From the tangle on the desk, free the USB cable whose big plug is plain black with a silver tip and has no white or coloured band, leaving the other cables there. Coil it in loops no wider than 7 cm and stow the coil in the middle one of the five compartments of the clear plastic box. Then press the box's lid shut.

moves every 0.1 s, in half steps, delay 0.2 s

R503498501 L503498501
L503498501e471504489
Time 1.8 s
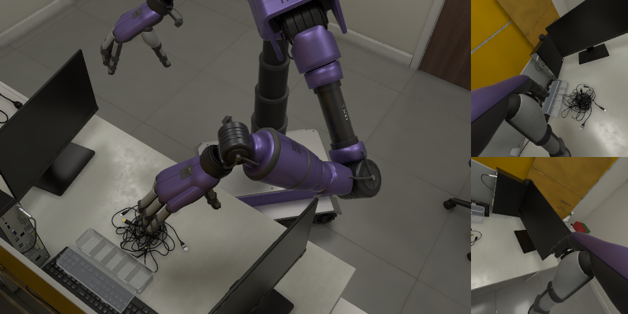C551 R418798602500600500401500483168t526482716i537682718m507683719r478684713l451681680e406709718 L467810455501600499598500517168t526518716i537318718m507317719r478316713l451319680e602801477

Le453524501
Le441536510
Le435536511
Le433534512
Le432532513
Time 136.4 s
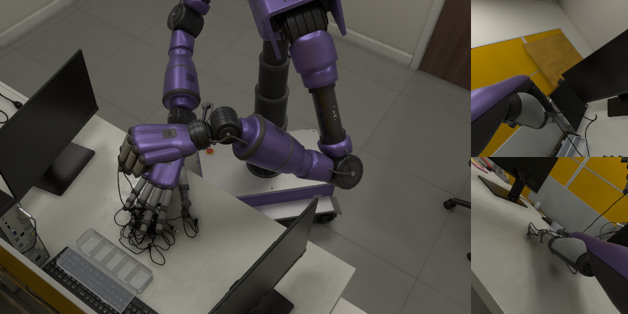C551 R445893509490595472471470409085t620654651i560756662m510774671r460757667l415714648e459805679 L425796482443581487579559518000t529425718i532405721m511421609r482425598l461426589e597823504

hold
Rr500501499
Rr500501498
Rm500500499
Rm500501499r500501498
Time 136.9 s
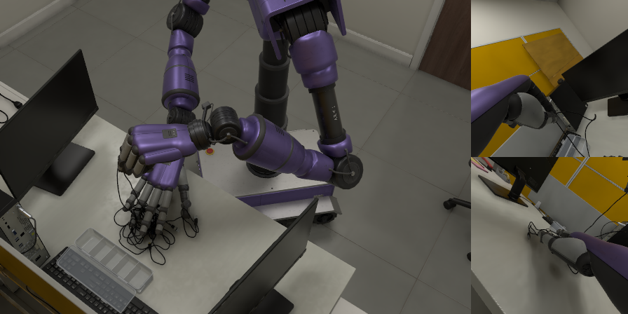C551 R446893509491596472471471409085t620654651i560756663m510774672r460758664l415714648e459805679 L425797482443581487579559518000t529425718i532405721m511421609r482425598l461426589e597823504

hold
hold
hold
hold
hold
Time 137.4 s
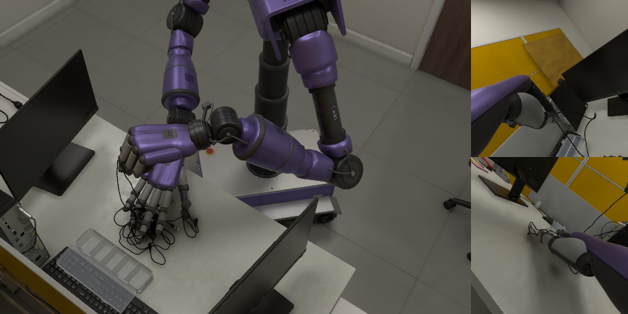C551 R446893509491596472471471409086t620654651i560756663m510776670r460759663l415714648e459805679 L425797482443581487579559518000t529425718i532405721m511421609r482425598l461426589e597823504

Rm500499501
Ri500499499
hold
Ri500500498
Ri501504492m500500499
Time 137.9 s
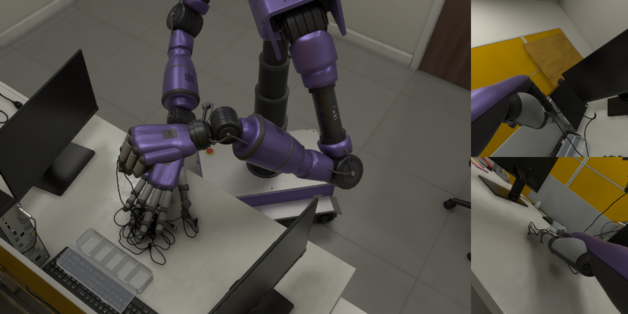C551 R446893509491596473471471409084t620654651i560754665m510774672r460759663l415714648e459805679 L425797482443581487579559518000t529425718i532405721m511421609r482425598l461426589e597823504

Ri501505490
Ri501507488m500501499r501500501
Ri500504493
Ri500499502
Ri500498505
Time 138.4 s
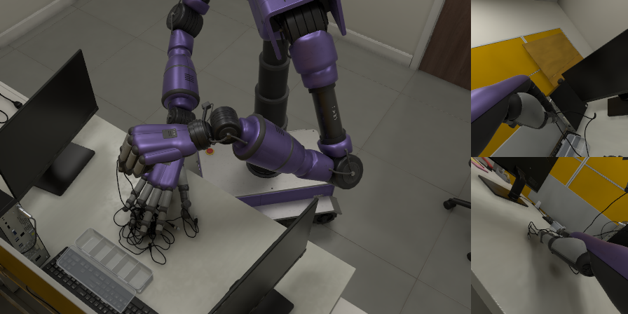C551 R446893509491596472471471409087t620654651i560757658m510775670r460760662l415714648e459805679 L425797482443581487579559518000t529425718i532405721m511421609r482425598l461426589e597823504

hold
Ri500499502
L502492499500500504500
Rr500499500 L502482499499502510500
Rm500499501 L503476496498502513500
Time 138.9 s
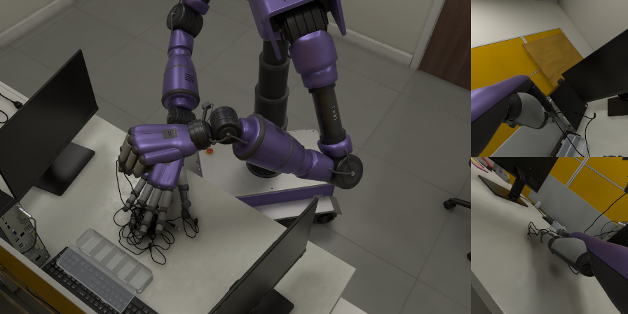C551 R446893509491596472471471409086t620654651i560756663m510775670r460759663l415714648e459805679 L425796482442580487578560518000t529425718i532405721m511421609r482425598l461426589e597824505

Rr500500499 L503474496498502513500
L500478496498502513500
Rm500501499 L500478496496502514500
L501476497499502514500
L503474496499502514500
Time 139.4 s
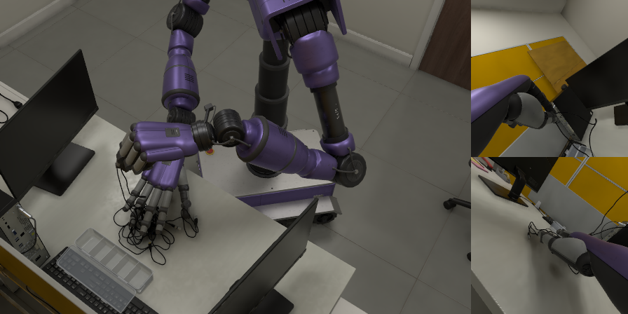C551 R445893509491596473471471409085t620654651i560756663m510775671r460758663l415714648e459805679 L423790481433573486572568514000t529425718i532405721m511421609r482425598l461426589e601823506

L500474496496502514500
L500476496496500514500
L501476497498500513500
L501476497499502514500
L502476495499502514500
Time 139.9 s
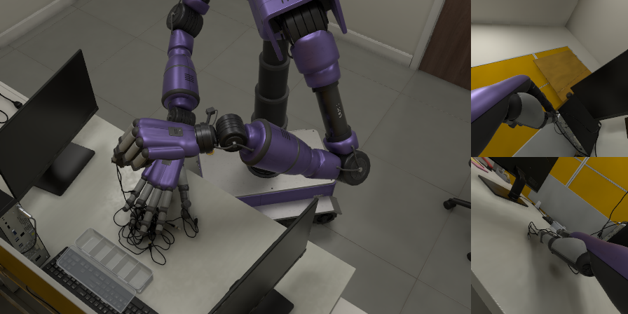C551 R446893509491596473471471409086t620654651i560756663m510775670r460758663l415714648e459805679 L422783480426565486564576512000t529425718i532405721m511421609r482425598l461426589e604823508

L502478495498502513500
L503482496499500510500
hold
hold
hold
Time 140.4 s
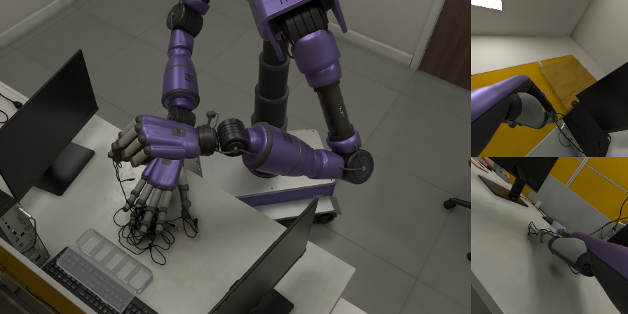C551 R446893509491596473471471409086t620654651i560756663m510775670r460759663l415714648e459805679 L422777479419557486557582510000t529425718i532405721m511421609r482425598l461426589e606822509

hold
hold
hold
hold
L503498501
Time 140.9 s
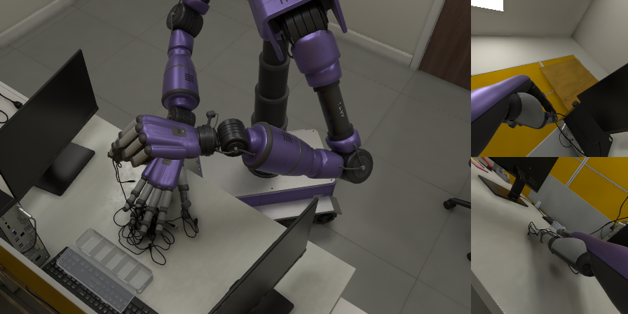C551 R446893509491596473471471409086t620654651i560756663m510775670r460759663l415714648e459805679 L421778479419557486556582510000t529425718i532405721m511421609r482425598l461426589e606822509

hold
hold
hold
hold
hold
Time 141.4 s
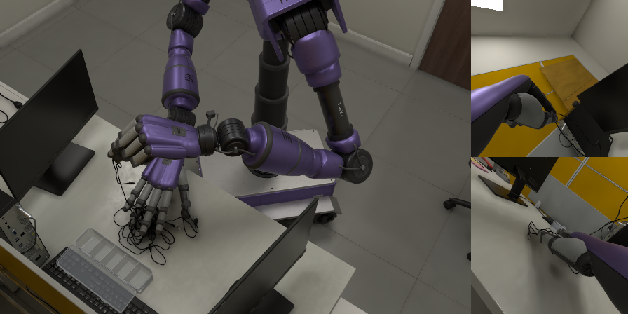C551 R446893509491596473471471409086t620654651i560756663m510775670r460759663l415714648e459805679 L421777479419557486556582510000t529425718i532405721m511421609r482425598l461426589e606823509

hold
hold
hold
hold
hold
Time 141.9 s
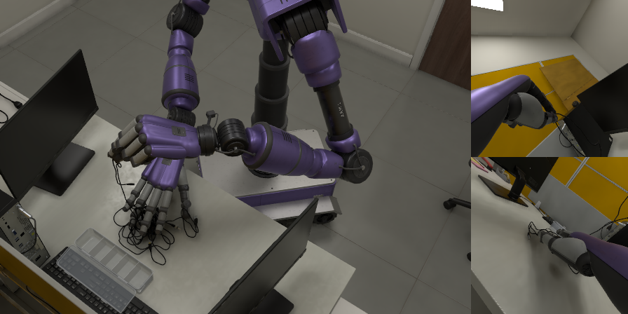C551 R446893509491596473471471409086t620654651i560756663m510775670r460759663l415714648e459805679 L421777479419557486556582510000t529425718i532405721m511421609r482425598l461426589e606823509

hold
hold
hold
hold
hold
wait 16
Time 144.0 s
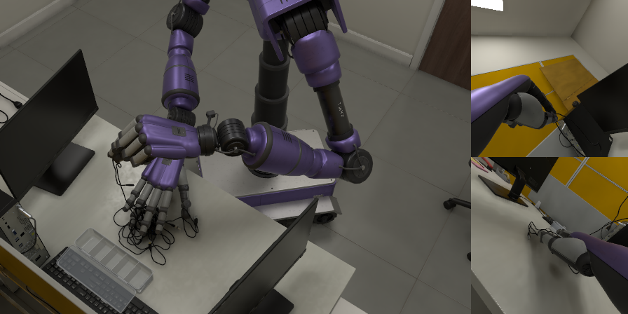C551 R446893509491596473471471409086t620654651i560756663m510775670r460759663l415714648e459805679 L421777479419557486556582510000t529425718i532405721m511421609r482425598l461426589e606823509

hold
hold
hold
hold
hold
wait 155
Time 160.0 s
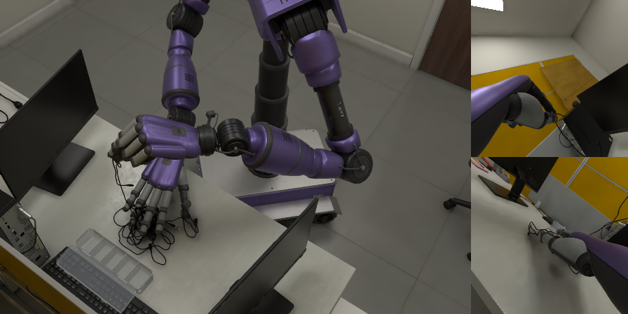C551 R446893509491596473471471409086t620654651i560756663m510775670r460759663l415714648e459805679 L421777479419557486556582510000t529425718i532405721m511421609r482425598l461426589e606823509

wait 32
R508494514
R511488528
R512486534 L503498501500502500500
R512488534
R517488539
R519486547e473498538
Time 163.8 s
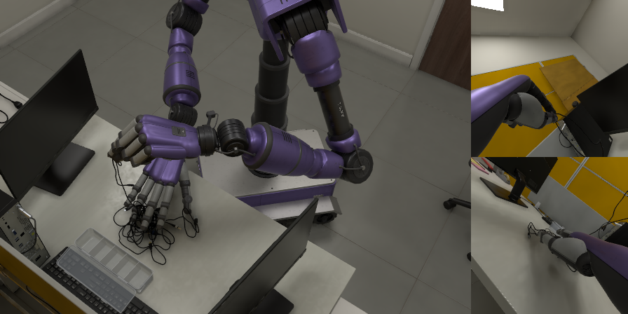C551 R447890515490595472470470409086t620654651i560756663m510775671r460758663l415714648e457808687 L421777479419557486557582510000t529425718i532405721m511421609r482425598l461426589e606822508

R520482556e470496544
R520482560e470496549 L505498502
R523484561e472496548
R523486558e473494545
R521488550e474490535
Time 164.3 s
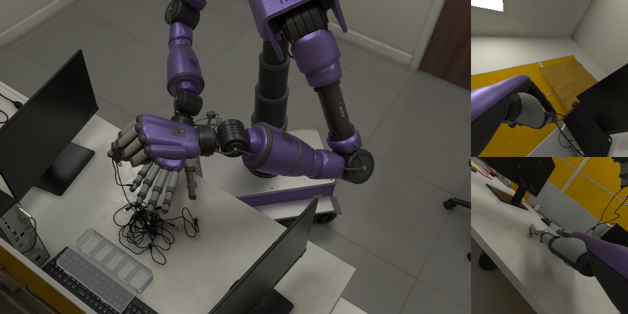C551 R451885528490595471470469410086t620654651i560756663m510775671r460758663l415714648e454812702 L421777479419557486556582510000t529425718i532405721m511421609r482425598l461426589e607821508

R516492537
R509496520
R506500506
hold
hold
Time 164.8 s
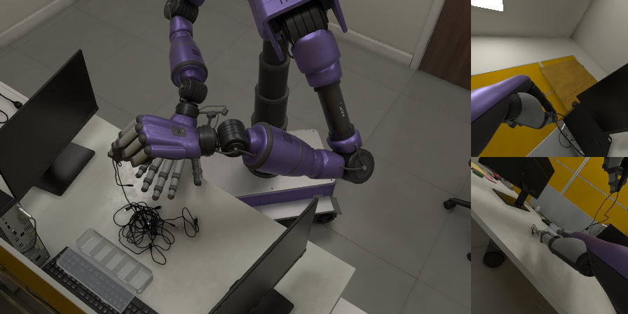C551 R455883538490595471470470409086t620654651i560756663m510775671r460758663l415714648e452813709 L421778479419557486557582510000t529425718i532405721m511421609r482425598l461426589e607821508

hold
hold
Re475476491
Re458460487
Re452450483
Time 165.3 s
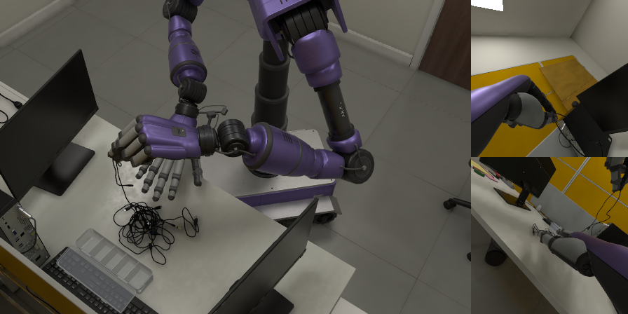C551 R455883538491596473470471409086t620654651i560756663m510775671r460758663l415714648e450811708 L421778479419557486557582510000t529425718i532405721m511421609r482425598l461426589e607822508

Re453446481
Re453444478
Re455444477
Re457444476
Re459442475
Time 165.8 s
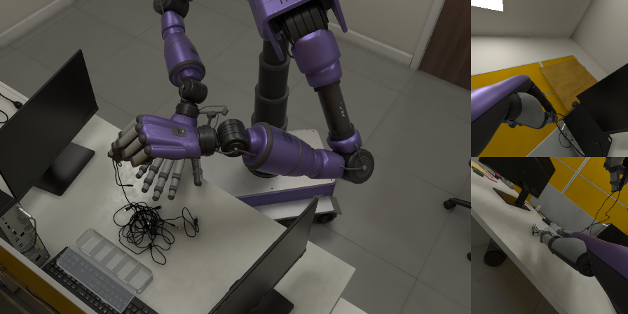C551 R455883538490595472470470409086t620654651i560756663m510775671r460758663l415714648e440800705 L422777479419557486557582510000t529425718i532405721m511421609r482425598l461426589e607822508

Re462440473
Re466440471
Re467440470
R503496501e471446473
R493482508499504503500
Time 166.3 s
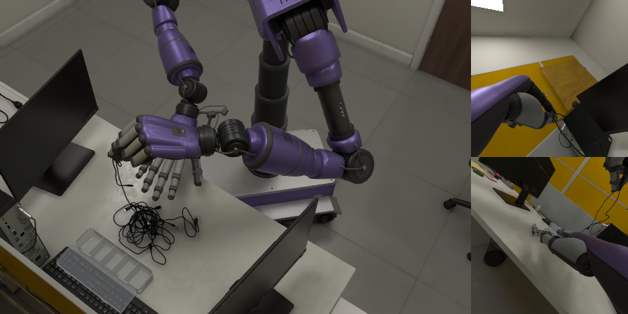C551 R455883538490595472470470409086t620654651i560756663m510775671r460758663l415714648e432787699 L421777479419557486557582510000t529425718i532405721m511421609r482425598l461426589e607822508

R483464519494508506500
R474448528490514510500
R465436531487518514500
R456436524487520514500e501518538
R446442514486522517500e504514523
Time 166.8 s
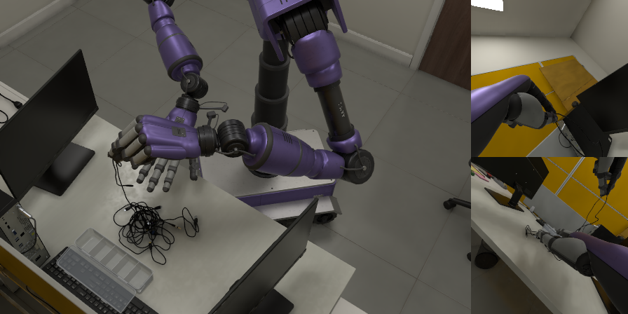C551 R450874542483593467465462414086t620654651i560756663m510775671r460758663l415714648e431789707 L421777479419557486556582510000t529425718i532405721m511421609r482425598l461426589e607822508

R434454493486522517500e511514503
R429470476488520516500e516516484
R422480463490520515500e520516470
R422482459488520516500e523516464
R425482460485520515500e527516462
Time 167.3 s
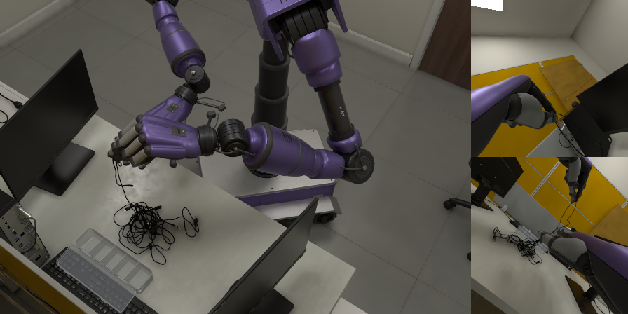C551 R432861541464584460455446428086t620654651i560756663m510775671r460758663l415714648e435795707 L422778479419558486557582510000t529425718i532405721m511421609r482425598l461426589e606822508

R425484460485518515500e531516457
R423484461484518516500e533514452
R425484460484520516500e533512445
R425486460484520516500e538510437
R425484460486518517500e541504429
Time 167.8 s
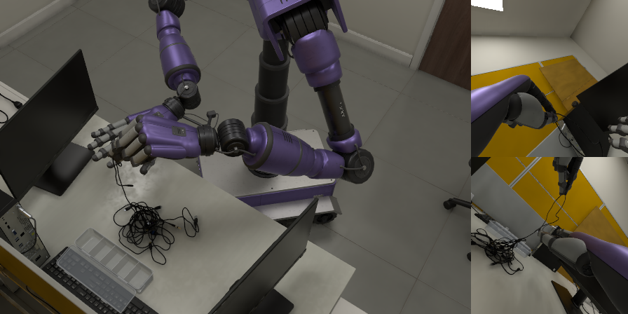C551 R409856529448574458451433444086t620654651i560756663m510775671r460758663l415714648e442798695 L421777479419558486557582510000t529425718i532405721m511421609r482425598l461426589e606822508

R428484462486518517500e541496426
R438486466487516514500e541494426
R452488472488512511500e536492437
R467490482493508508500e523484446
R485494494497506506500e512484464
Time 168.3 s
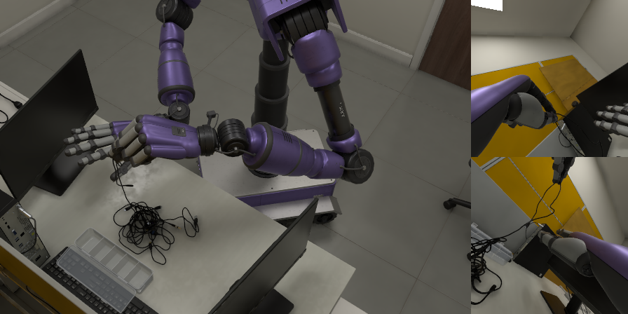C551 R388852519433562460451422460086t620654651i560756663m510775671r460758663l415714648e451797678 L421778479419558486557582510000t529425718i532405721m511421609r482425598l461426589e606822508

R497494499
hold
R503498501
R505500502
R519508501502500492500e512512500
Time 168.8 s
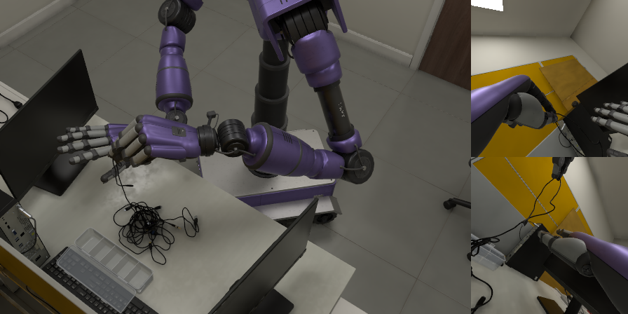C551 R385851517430559461453420464086t620654651i560756663m510775671r460758663l415714648e452795674 L421777479419557486557582510000t529425718i532405721m511421609r482425598l461426589e606822508

R536516503505500484500e516520507
R549524505506502478500e523528508
R556528505505502476500e522524506
R549524505505502481500e508506498
R533514502505500488500e501494493
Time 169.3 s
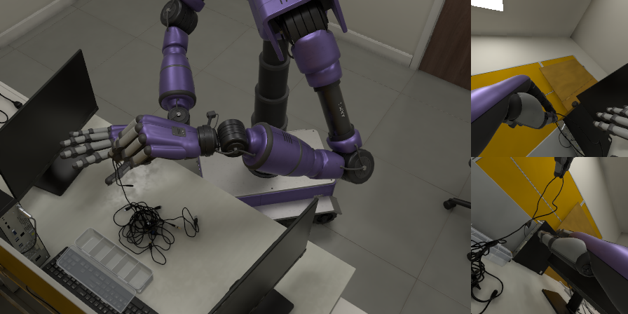C551 R393857518438570464442429461086t620654651i560756663m510775671r460758663l415714648e456801677 L422778479419557486557582510000t529425718i532405721m511421609r482425598l461426589e606822508

R517506502503500494500e499492494
hold
hold
hold
hold
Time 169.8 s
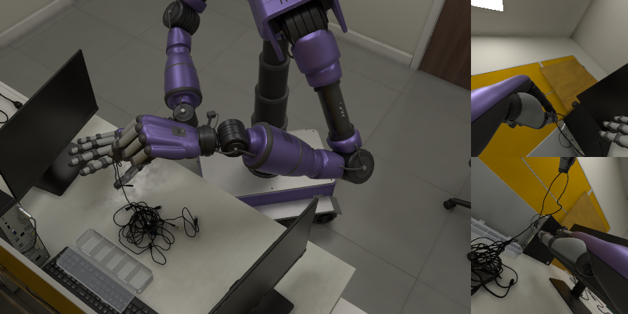C551 R400860518444576466436435460086t620654651i560756663m510775671r460758663l415714648e456801677 L421777479419557486557582510000t529425718i532405721m511421609r482425598l461426589e607821508

hold
hold
R502496499
hold
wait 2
L502488499497500504500
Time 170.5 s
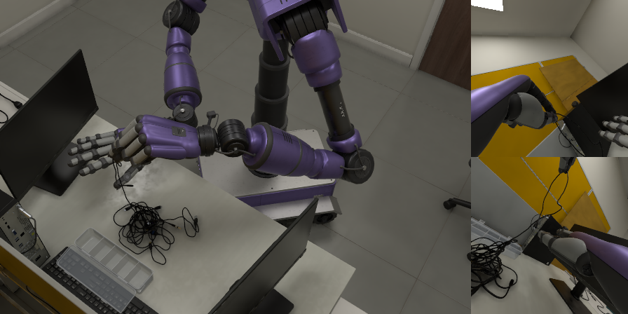C551 R399860518444576466436435460086t620654651i560756663m510775671r460758663l415714648e456800677 L421778479419557486557582510000t529425718i532405721m511421609r482425598l461426589e607822508

L500480500498500508500
L500476500499500510500
L500476500499500510500
L500476500499500510500
L500478500499500510500
